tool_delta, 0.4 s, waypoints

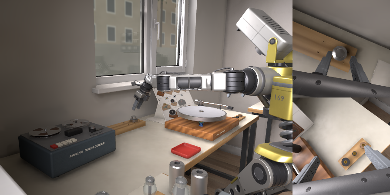R 636 266 1511, -17 83 54, 96 1 28, 110. L -60 328 1361, -41 89 19, 51 6 86, 44. Base. Camera 1172, 0 19 98, 100 -1 0

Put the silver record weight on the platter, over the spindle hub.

R500500500500500500500 L505496516501504485500 B500500500
